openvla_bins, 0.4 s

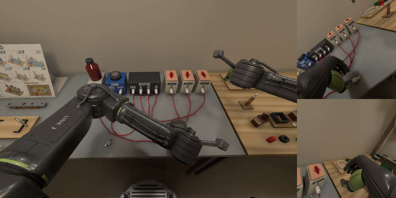R 363 -105 553, 9 22 97, 74 -66 8, 25, tips 15 27 125, 21 67 125, 4 66 125, -12 67 122, -28 69 109. L 128 165 518, 8 65 76, -7 76 -65, 25, tips 15 -27 125, 21 -66 125, 4 -67 125, -12 -67 122, -28 -69 109. Base. Head 0 50. Camera 577, 0 -64 -77

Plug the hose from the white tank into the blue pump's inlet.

128 128 128 128 128 128 65 128 128 128 128 128 128 128 128 128 128 128 128 128 128 128 124 143 146 128 127 127 65 128 128 128 128 128 128 128 128 128 128 128 128 128 128 128 128 128 128 128 128
